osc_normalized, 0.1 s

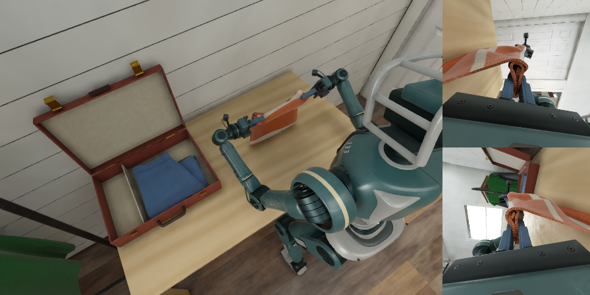R 484 -135 203, 1 99 -10, 36 -10 -93, 11. L 484 102 202, 0 -99 -10, -28 -10 96, 12. Base. Camera -37 514 1006, 51 -20 -84, -49 -87 -9

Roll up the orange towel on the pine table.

[-0.004, 0.000, -0.008, -0.001, -0.187, 0.008, 0.85, -0.001, -0.004, -0.003, 0.001, -0.184, -0.028, 0.84, 0.000, 0.000, 0.000]
